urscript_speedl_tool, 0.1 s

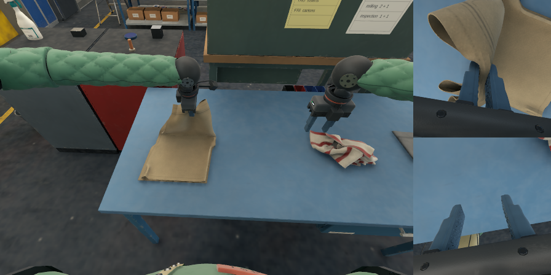R 376 489 445, 0 100 -1, 100 0 -4, 50. L -59 519 560, 1 97 23, -4 23 -97, 10. Base. Head 0 50. Camera 1522, 0 77 64, 100 0 0

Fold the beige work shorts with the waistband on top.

speedl(in_tool([0.000, 0.000, 0.000, 0.00, 0.00, 0.00]), a=5) # right
rq_move(139) # right
speedl(in_tool([0.005, 0.010, -0.008, 0.06, -0.04, 0.00]), a=5) # left
rq_move(255) # left
set_base([0.000, 0.000, 0.00])
set_head([0.00, 0.00])
